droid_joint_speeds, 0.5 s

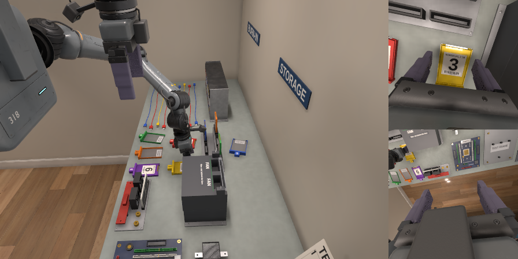R joints 167 13 -135 114 -39 60 -172, 381 -88 599, 0 0 -100, 0 -100 0, 94. L joints 57 48 -91 90 -52 -28 -57, 474 277 58, 20 0 -98, 0 -100 0, 81. Torso joints 683. Base. Camera 511 -560 806, -1 82 -58, 100 -1 -4

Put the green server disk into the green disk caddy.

[0.00, 0.00, 0.00, 0.01, 0.00, -0.01, 0.00, 0.00, -0.38, 0.22, -0.16, 0.23, 1.93, -0.43, -1.14, 0.14, 0.003, 0.000, 0.000, 0.000]
